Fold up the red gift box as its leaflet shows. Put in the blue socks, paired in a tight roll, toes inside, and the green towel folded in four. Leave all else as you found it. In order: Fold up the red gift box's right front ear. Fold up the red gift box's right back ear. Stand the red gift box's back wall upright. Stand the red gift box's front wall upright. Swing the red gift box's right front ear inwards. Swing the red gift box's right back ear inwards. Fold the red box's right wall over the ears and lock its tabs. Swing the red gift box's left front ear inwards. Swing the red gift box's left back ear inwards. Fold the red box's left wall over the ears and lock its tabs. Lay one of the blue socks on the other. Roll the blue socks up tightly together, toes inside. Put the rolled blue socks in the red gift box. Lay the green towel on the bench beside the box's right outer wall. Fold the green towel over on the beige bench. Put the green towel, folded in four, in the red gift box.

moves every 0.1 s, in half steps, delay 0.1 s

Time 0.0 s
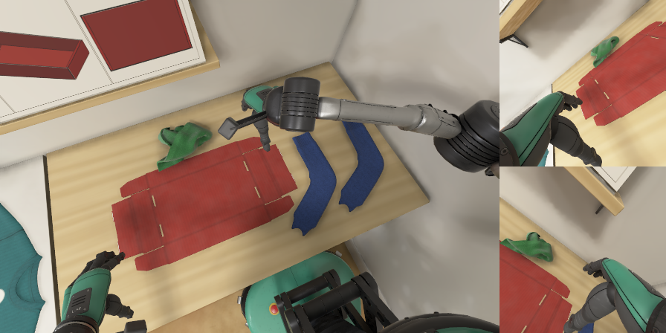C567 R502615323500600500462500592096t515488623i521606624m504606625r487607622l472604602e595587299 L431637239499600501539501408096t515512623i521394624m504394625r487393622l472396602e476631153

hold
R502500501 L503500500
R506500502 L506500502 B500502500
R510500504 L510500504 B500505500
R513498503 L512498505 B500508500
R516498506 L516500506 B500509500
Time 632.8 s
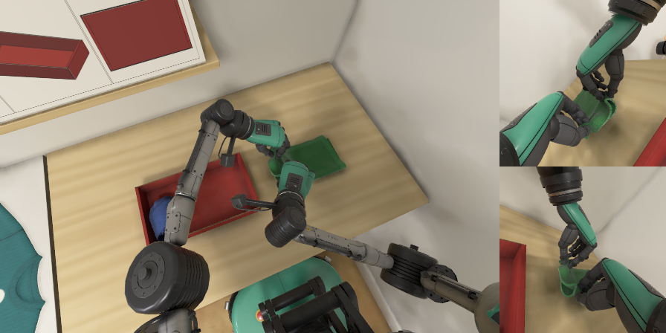C567 R524647304509595530527469591002t514538625i519556627m504554626r488547620l472548609e588644247 L515648322522598500403522497002t514461624i520445627m504443626r487452621l472450609e468599244

R531456516504480498500 L517456507500480494500
R531454516504478498500 L517452507501478493500
R531454516504478498500t503527489e539498505 L517452507502478494500
R529452515504478501500e531502492 L515452508502478494500
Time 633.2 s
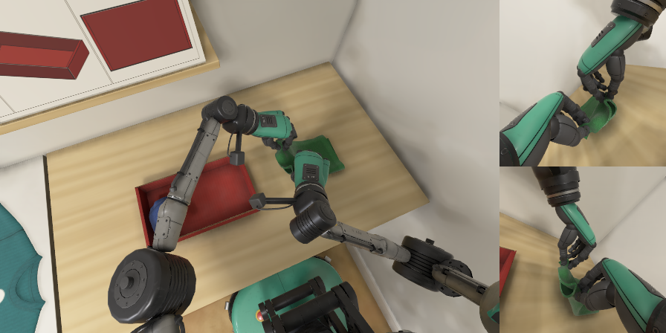C567 R530638307505594534513466593002t515538625i519556627m504554626r488547620l472548609e596643250 L519639324525597504405525483002t514461624i520445626m504443626r487452621l472450609e463599241

R528452517504478501500e528500495 L515452508501478496500
R525452520504476501500 L512452511501478496500
R523452525506476500500 L512452513502476494500
R523452528504476501500 L510452516502476494500
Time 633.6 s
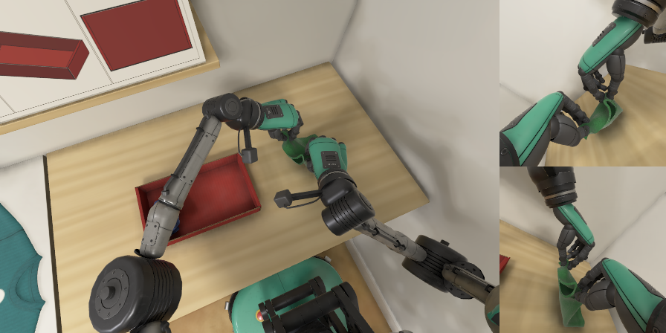C567 R535628311499593537498463593002t515539625i519556627m504554626r488547620l472548609e602643250 L522629326527596509409528469002t513461624i520445626m504443626r487452621l472450609e458597239

R520450528503476500500 L507450517502476494500
R516448527503476500500 L505448515502476494500
R513448527504476501500 L502450513502476494500e480474496
R507450525503476503500 L498450509503476497500
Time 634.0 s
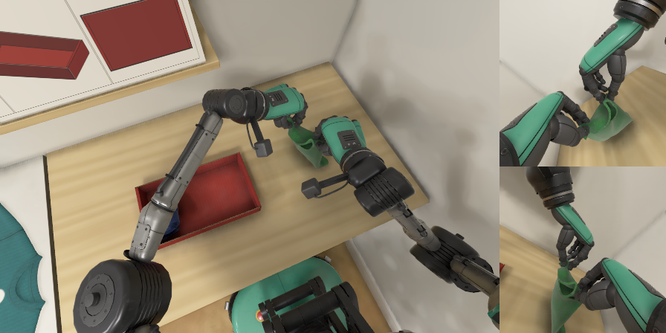C567 R538618317493592539482460590002t516539625i519557627m504554626r488547620l472548609e607640255 L523619329529595515417533454002t513461624i520446626m504443626r487452621l472450609e455594238

R506448521503476503500e511480530 L495448506503474497500
R503446518502476501500e517472539 L492446503503474497500
R503446518502474501500e514472539 L492448501503474497500
R502448515502474501500e506476532 L493450499503476497500
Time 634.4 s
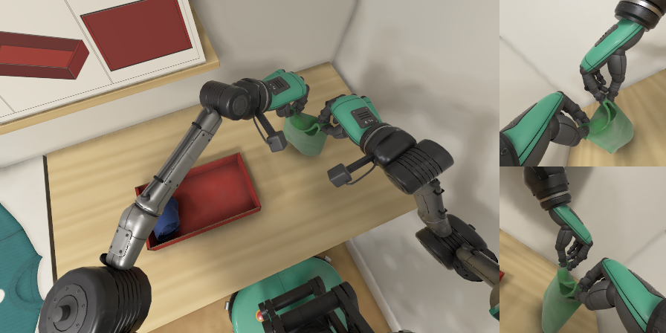C567 R539607321486591539467459585001t516539625i519557627m504554626r488547620l472548609e609636261 L522609331528594522427535441002t512461624i520446626m504443626r487452621l472450609e450588236

R501452514502476501500 L496454499501478498500
R502458513502480501500 L497458500501480498500
R502468510500484503500 L497466500500484500500
R502476507499488502500 L497476500502488501500
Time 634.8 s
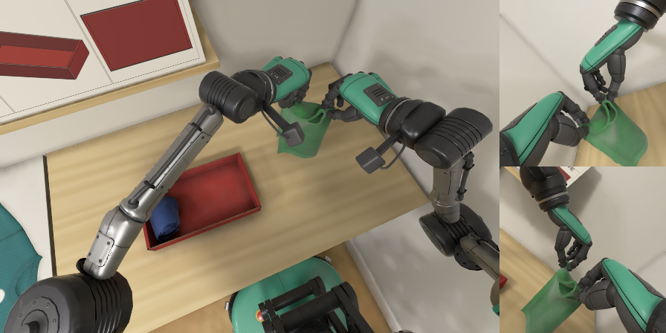C567 R539598324479591537455457578001t516539625i519557627m504554626r488547620l472548609e610632267 L521600331525593527438537431002t512461624i520446626m504443626r487452621l472450609e447581235

R500484506500492500500 L498482499502492501500
R500490503
L498496499500498500500
hold
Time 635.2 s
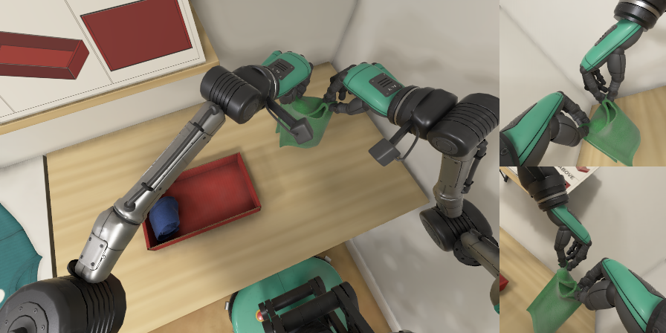C567 R539595324477591536451457576001t517539625i519557627m504554626r488547620l472548609e609630270 L521597331523593529441537428002t512461624i520446626m504443626r487452621l472450609e446579234

hold
hold
hold
hold
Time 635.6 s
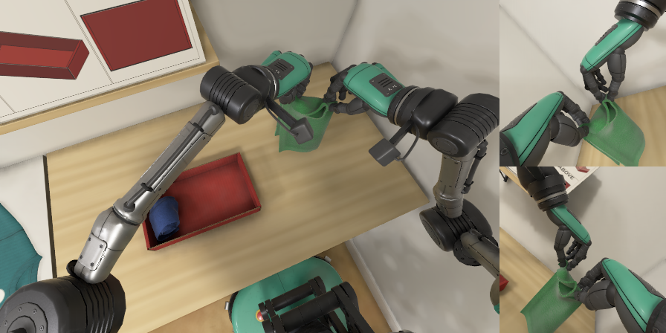C567 R539595324477590536451457576001t517539625i519557627m504554626r488547620l472548609e609630270 L520597331523593529441537428002t512461624i520446626m504443626r487452621l472450609e446579234

hold
hold
hold
hold
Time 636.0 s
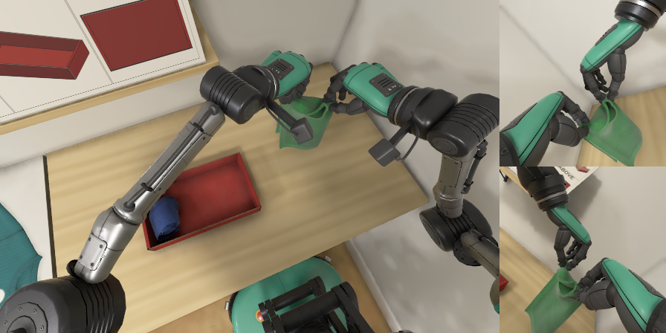C567 R539595324477590536451457576001t517539625i519557627m504554626r488547620l472548609e609630270 L520597331523593529441537428002t512461624i520446626m504443626r487452621l472450609e446579234

hold
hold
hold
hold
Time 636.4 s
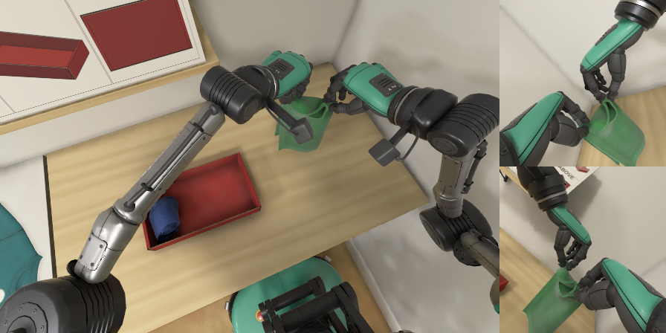C567 R539595324477590536451457576001t517539625i519557627m504554626r488547620l472548609e609630270 L520597331523593529441537428002t512461624i520446626m504443626r487452621l472450609e446579234

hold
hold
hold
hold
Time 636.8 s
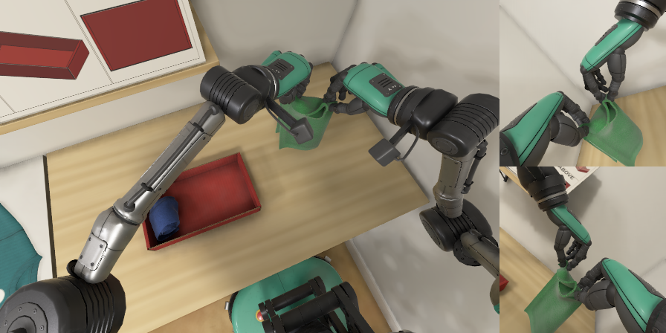C567 R539595324477590536451457576001t517539625i519557627m504554626r488547620l472548609e609630270 L520597331523593529441537428002t512461624i520446626m504443626r487452622l472450609e446579234

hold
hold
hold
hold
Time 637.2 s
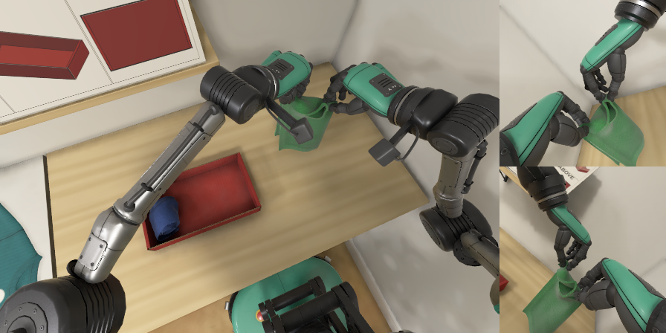C567 R539595324477590536451457576001t517539625i519557627m504554626r488547620l472548609e609630270 L520597331523593529441537428002t512461624i520446626m504443626r487452621l472450609e446579234

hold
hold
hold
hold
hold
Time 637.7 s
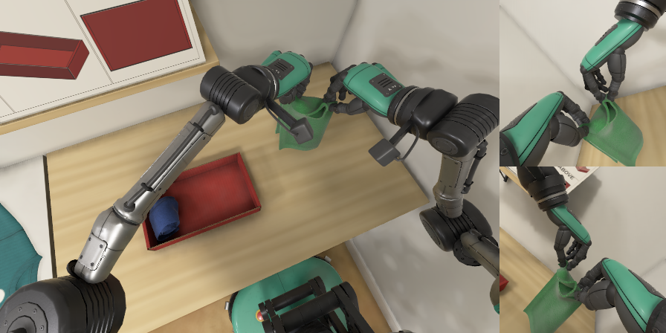C567 R539595324477590536451457576001t517539625i519557627m504554626r488547620l472548609e609630270 L520597331523593529441537428002t512461624i520446626m504443626r487452621l472450609e446579234

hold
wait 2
R493496496500494500500 L494496495500496500500
R486492495500490500500 L485492490500490500500
R475486492498486499500 L473486482500484500500
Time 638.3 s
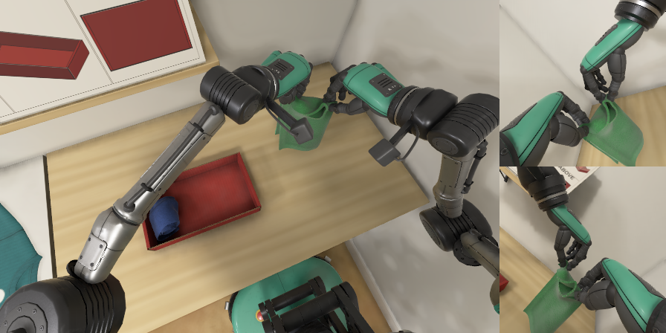C567 R539595324477591536450457575001t517539625i519557627m504554626r488547620l472548609e609630270 L520597330523593529442537428002t512461624i520446626m504443626r487452622l472450609e445579234

R470482489498482499500 L466482475499482502500
R462480486498478499500 L460480470497480500500
R459478483499476502500 L457480467497478500500
R458480482499476502500 L455480466499476502500e469478462
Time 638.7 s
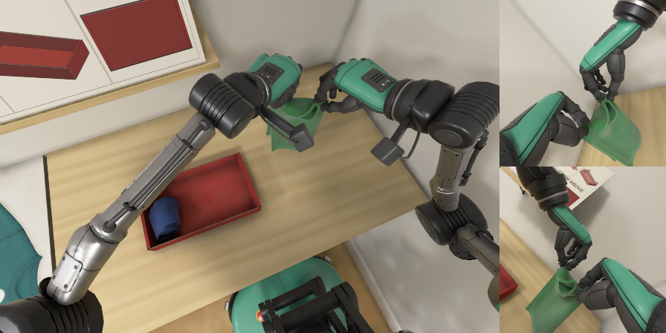C567 R533592322474591532441459569001t517539625i519557627m504554626r488547620l472548609e606628273 L514594326519593531451536421002t512461624i520446626m504443626r487452622l472450609e440576229

R458484482500478500500 L457482465497476503500
R456488480500478500500 L458486463496478502500
R456490477500480500500 L457490465496480502500
R457494476500480500500 L457494465497482500500
